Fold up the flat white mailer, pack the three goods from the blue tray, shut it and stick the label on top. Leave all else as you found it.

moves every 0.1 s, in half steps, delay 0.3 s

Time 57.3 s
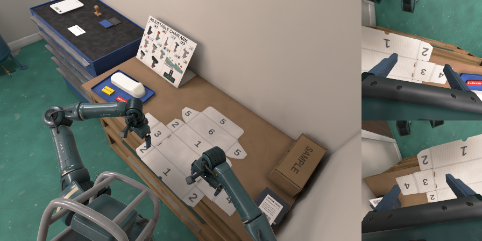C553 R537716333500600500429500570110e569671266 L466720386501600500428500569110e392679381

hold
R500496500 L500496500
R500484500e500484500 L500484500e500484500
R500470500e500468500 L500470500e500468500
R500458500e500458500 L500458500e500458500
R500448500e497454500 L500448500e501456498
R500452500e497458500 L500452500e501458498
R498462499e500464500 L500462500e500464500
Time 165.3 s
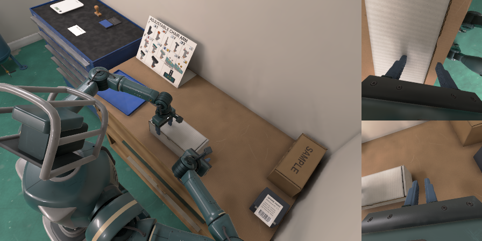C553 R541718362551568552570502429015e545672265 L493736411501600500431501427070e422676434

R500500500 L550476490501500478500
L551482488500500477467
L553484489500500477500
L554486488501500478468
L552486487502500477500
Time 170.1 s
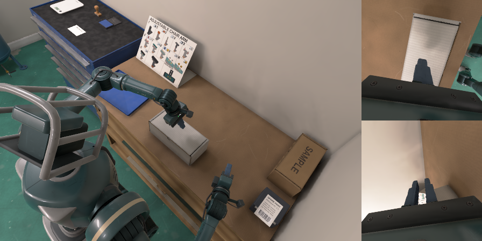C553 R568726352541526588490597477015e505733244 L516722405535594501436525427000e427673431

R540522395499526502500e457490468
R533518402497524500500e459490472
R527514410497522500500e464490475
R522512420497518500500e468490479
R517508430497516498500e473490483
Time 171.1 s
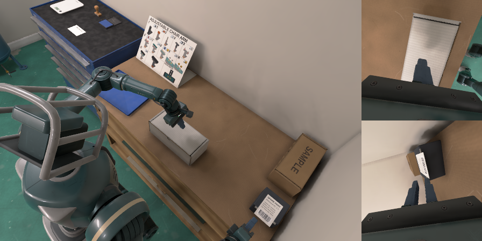C553 R587736301573528562478596482015e484728228 L516722405534594501436525427000e427673431

hold
hold
R500500500
R500500500500500500510
R513512512502502497500
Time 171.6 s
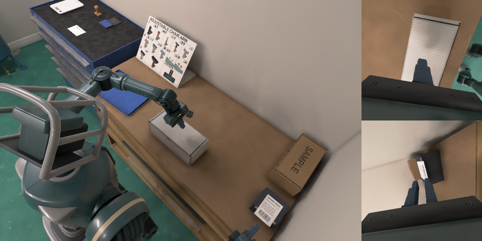C553 R588736297575529559477596482015e482727227 L516722405535594501436525427000e427673431

R529526529506502492500
R540530537506502492500
R544526538505500494496e542518531
R541516533502500497500e541508525
R531510525e532506521
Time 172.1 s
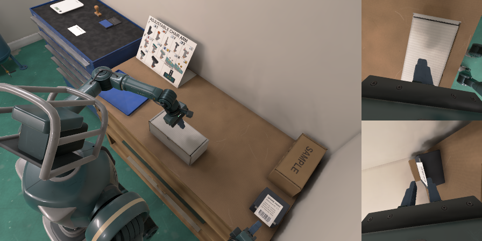C553 R592740301577525559481597485025e484730230 L516722405534594501436525427000e427673431

R516506515
hold
hold
R500498500500500500478
R500500500
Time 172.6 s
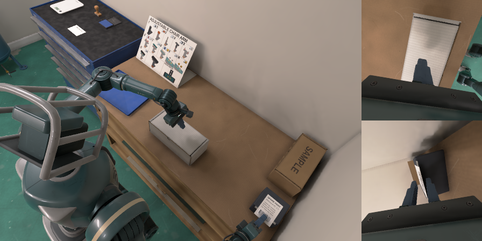C553 R600743307578522559482598486021e493733237 L516722405534594501436525427000e427673431

hold
hold
hold
hold
hold
hold
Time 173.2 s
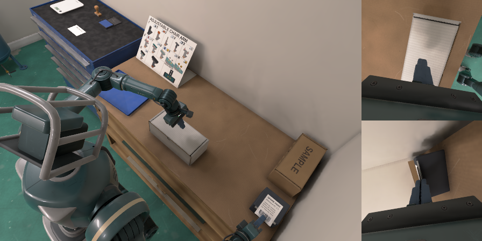C553 R601743307578521559483598486000e493733237 L516722405535594501436525427000e427673431

R486460489
R470418483500496503500
R448414509502478501500e503448445
R443442550502460501500e535410429
R450472570502454501500e543432459
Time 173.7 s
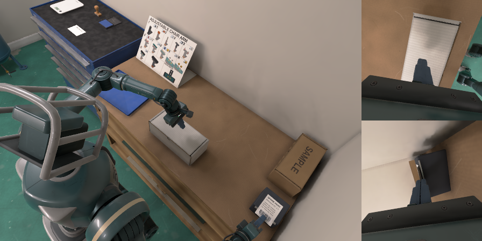C553 R600740307578522559483598486000e492734237 L516722405534594501436524427000e427673431

R456488572500454500500e536482502
R458492573501452498500e536508525
R452494584503444500500e543516539
R448492591503440500500
R445490591503438500500
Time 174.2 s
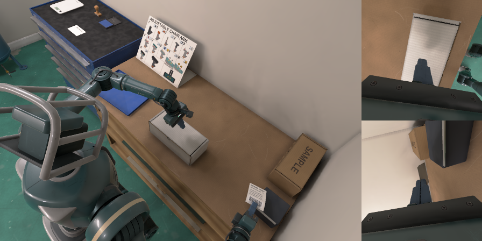C553 R587726318554522581487598482000e498721227 L516722405534594501436525427000e427673431

R444492588503438500500
R444494585503438500500
R444494585503438500500
R445494584501438498500e561506605
R444494583501440498500
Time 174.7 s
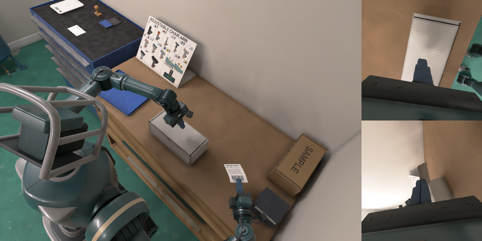C553 R572724342503520598498598480000e513724241 L516722405534594501436525427000e427673431

R437496585501444498500
R430500587501454498500
R424510585500472500500
R420518580500486500500
R417520578
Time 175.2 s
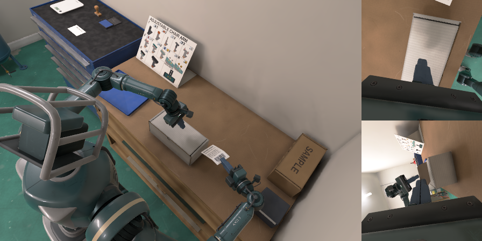C553 R556723365449518584509598485000e529724270 L516722405534594501436525427000e427673431

R421520576
R431520566e473526533
R450516547
R475508524
R492502507
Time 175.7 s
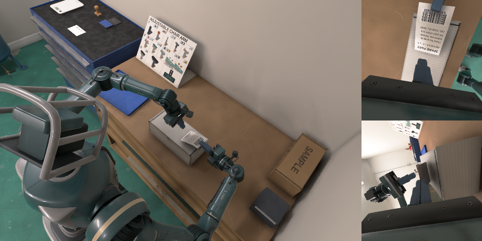C553 R535728388438517576511598486000e527729285 L516722405534594501436525427000e427673431

hold
hold
R499508502 L500518500
R498516503 L500538500
R494520505 L498546499
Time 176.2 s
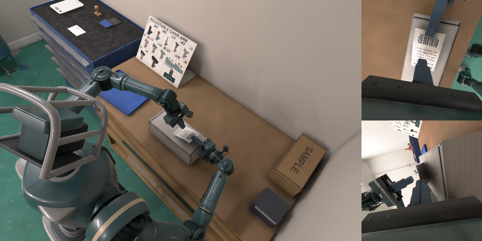C553 R528730395438517576511598486000e524731289 L516722405534594501436525427000e427673431

R494518505 L498540499
R496512502 L498534499
L500528500
L500524500
L500520500
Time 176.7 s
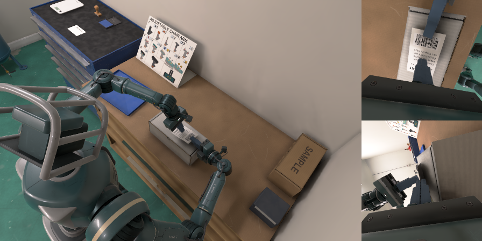C553 R526733396438517577511598486000e523732289 L516730405534594501436524427000e427677431

L500518500
R502498501499500502510
R503494500
R504492498499500502513
R504492498
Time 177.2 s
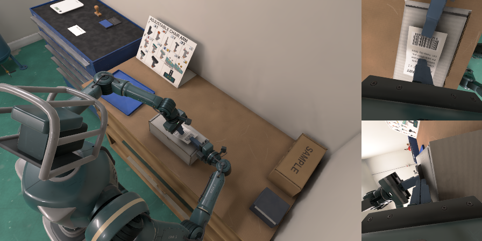C553 R526734396438518577512598487000e522733289 L516735405535594501436525427000e427680431

R506492495
R523492480
R543490462
R551488455
R552486454
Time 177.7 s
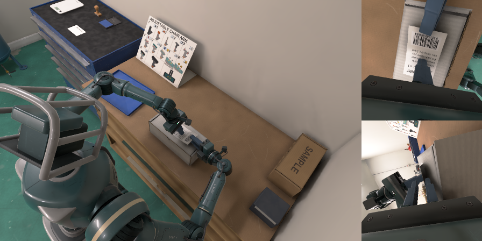C553 R527732395438518577511598486018e523732289 L516735405535594501436525427000e427680431

R549486454
R545484456500500500511 L501506498
R524484461 L508490493
R501484466500500500519 L518474483
R487484468 L533474469
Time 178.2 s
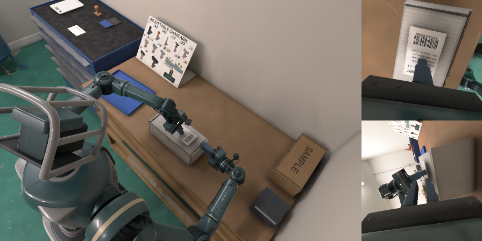C553 R539728383438518577511598486018e527728283 L516735405535594501436525427000e427680431

R484484468500500500512e491504468 L539492464
R487486470 L531518471
R491488476 L519534484
R494492488 L506524495
R498498496 L501508498
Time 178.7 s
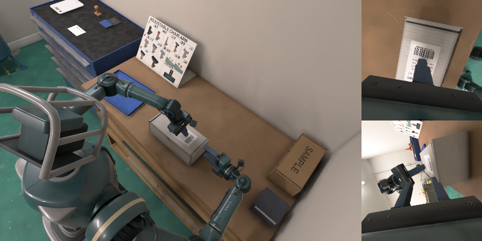C553 R541724373439518577511598486050e527727274 L522732399534594501436524427000e433678427

hold
hold
hold
hold
hold
hold
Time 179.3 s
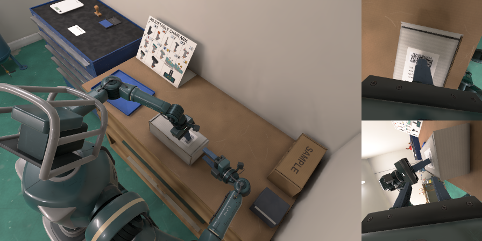C553 R539722370438518577511598486050e527727271 L524735397535594502436525427000e436680425

R502502501
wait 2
R502500501
R502494497 L498488499500500500511
R505486486 L493452500
R506480479 L477426500500500500522
R505476476 L456426502
R507478478 L443434503498500499517
R506478479 L436440502
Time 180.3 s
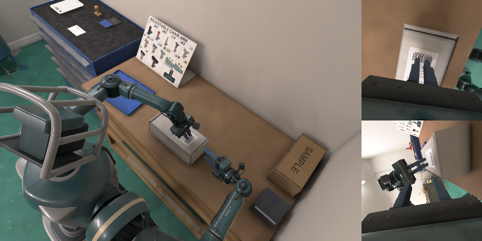C553 R540720368439518577511598486050e527726270 L523729397535594502436525427015e435678425

R506478479 L434442501499500502517
R507478478 L433442503
R506484482 L449454502
L474480501
hold
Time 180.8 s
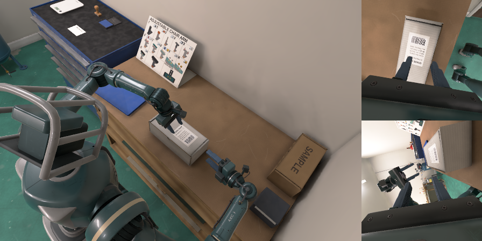C553 R542714362438518577511598486050e528723265 L507711398535594501436525427049e423668433

R500500500
L500500500
hold
hold
hold
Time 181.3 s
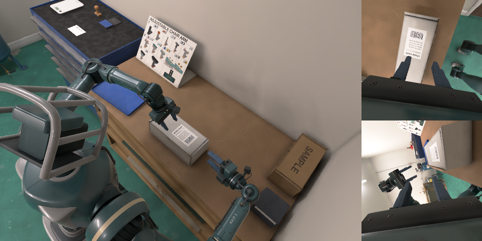C553 R542712360438518577511598486050e529722264 L502707398534594501436524427050e418666435

hold
hold
hold
hold
hold
